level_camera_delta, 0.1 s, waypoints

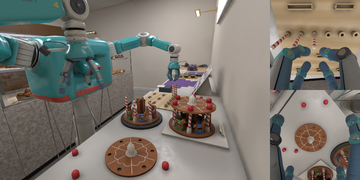R -168 88 412, 0 100 -1, 46 1 89, 126, tips 0 -73 123, 72 0 123, 0 72 123, -72 0 123. L 276 201 976, -1 100 0, 22 0 -98, 26, tips 0 20 123, 20 0 123, 0 -20 123, -20 0 123. Base. Camera 1224, -1 27 96, 100 5 0

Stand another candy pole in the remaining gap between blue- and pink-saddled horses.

R501500500501500500500 L500510500500500500499t500500500i500500500m500501499r500500500 B500500499
